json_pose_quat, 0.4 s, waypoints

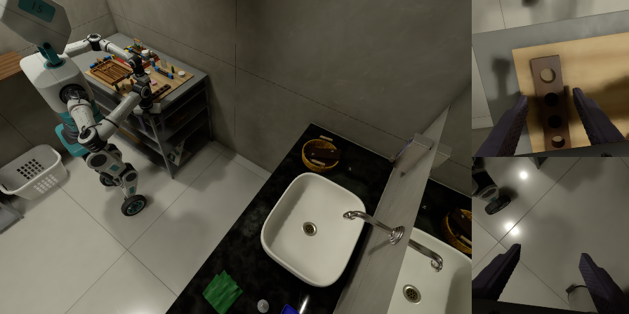R 278 -470 1033, 0 0 -100, 74 -67 0, 87. L 463 -3 883, 0 0 -100, -18 98 0, 66. Base. Camera -34 -1420 2007, 42 43 -80, 73 -68 1
{"right": {"position": [0.278, -0.470, 1.033], "rotation": [0.002, -0.915, -0.404, 0.000], "gripper": 0.087}, "left": {"position": [0.463, -0.003, 0.883], "rotation": [0.000, 0.092, -0.996, 0.000], "gripper": 0.066}, "base": [0.000, 0.000, 0.000]}

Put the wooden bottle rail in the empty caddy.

{"left": {"position": [0.464, -0.002, 0.854]}}
